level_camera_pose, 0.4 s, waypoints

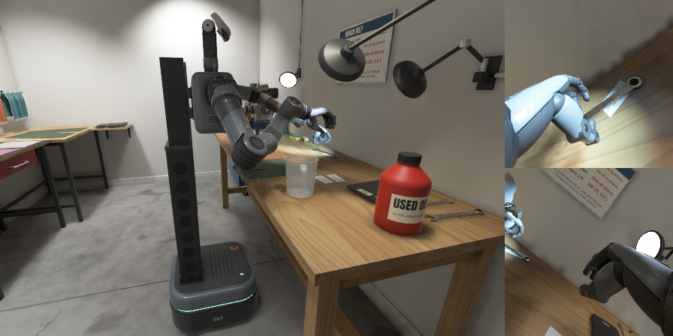R 328 166 1104, 52 82 23, 76 -57 32, 20, tips 17 29 124, 25 65 125, 6 65 124, -14 66 121. L 434 329 1508, 4 100 1, -94 4 -34, 22, tips 17 -20 107, 26 -73 109, 6 -44 75, -13 -41 67. Base. Camera 389, 0 31 95, 100 0 0
R582542526552582523576443532020t500500500i500500500m500500500r500500500 L608582627504600501406504466022t500500500i500500500m500500500r500500500 B500500500

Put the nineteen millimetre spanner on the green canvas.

L613585631500600500407500463022
